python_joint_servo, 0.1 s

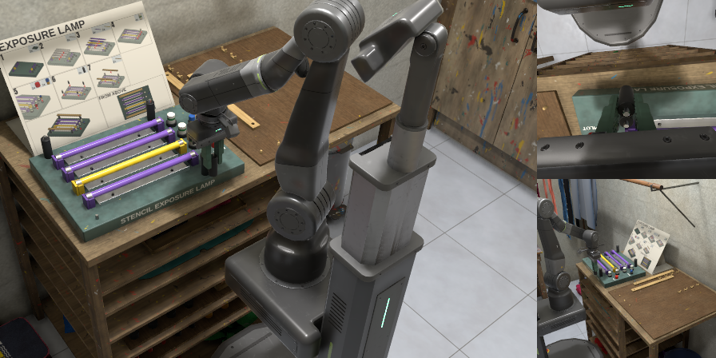R joints -25 5 119 -1 57 25, 322 48 104, 0 -1 -100, 0 100 -1, 20. Torso joints 354. Base. Camera -704 769 1135, 57 -50 -65, -63 -78 5
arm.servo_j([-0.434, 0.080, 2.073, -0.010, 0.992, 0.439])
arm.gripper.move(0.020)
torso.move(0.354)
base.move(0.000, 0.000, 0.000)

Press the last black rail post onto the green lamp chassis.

arm.servo_j([-0.608, 0.104, 2.037, 0.002, 1.002, 0.607])
arm.gripper.move(0.000)
